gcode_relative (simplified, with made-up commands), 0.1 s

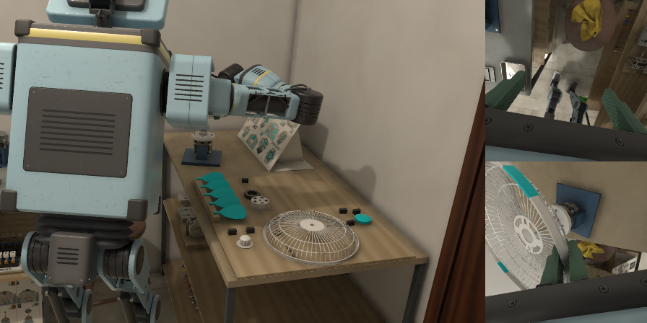R 505 -286 227, 55 24 -80, -74 -31 -60, 9. L 460 221 242, 0 0 -100, 26 -97 0, 110. Base. Camera -1245 -388 754, 93 0 -37, 2 -100 7

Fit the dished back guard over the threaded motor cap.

T1 G91 G1 X0.3 Y1.6 Z-0.1 A0.0 B0.0 C0.0 S0.0
